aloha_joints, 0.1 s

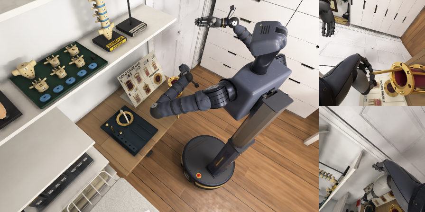R joints 48 43 -25 102 -89 43 -111, 601 -123 1372, 1 100 -4, 100 -1 -9, 96, tips 15 -12 123, 21 106 124, 4 106 125, -13 107 122, -28 104 102. L joints 45 48 -69 128 9 -55 15, 508 94 1085, 63 12 -77, -45 86 -23, 0, tips 17 -35 106, 19 -55 108, 6 -45 64, -10 -42 57, -22 -41 52. Torso joints 860. Base. Camera -243 752 2058, 48 -30 -82, -53 -85 0
[0.781, 0.839, -1.206, 2.237, 0.164, -0.954, 0.266, 0.00, 0.017, -0.035, 0.106, 0.019, -0.055, 0.108, 0.006, -0.045, 0.064, -0.010, -0.042, 0.057, -0.022, -0.041, 0.052, 0.830, 0.748, -0.437, 1.783, -1.547, 0.759, -1.940, 1.00, 0.015, -0.012, 0.123, 0.021, 0.106, 0.124, 0.004, 0.106, 0.125, -0.013, 0.107, 0.122, -0.028, 0.104, 0.102, 0.860, 0.000, 0.000, 0.000]

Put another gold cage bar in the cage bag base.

[0.871, 0.844, -1.282, 2.203, 0.238, -0.842, 0.144, 0.00, 0.018, -0.038, 0.104, 0.020, -0.052, 0.106, 0.006, -0.045, 0.065, -0.010, -0.043, 0.057, -0.021, -0.041, 0.052, 0.829, 0.748, -0.436, 1.782, -1.546, 0.759, -1.942, 1.00, 0.015, -0.012, 0.123, 0.021, 0.106, 0.124, 0.004, 0.106, 0.125, -0.013, 0.107, 0.122, -0.028, 0.104, 0.102, 0.860, 0.000, 0.000, 0.000]
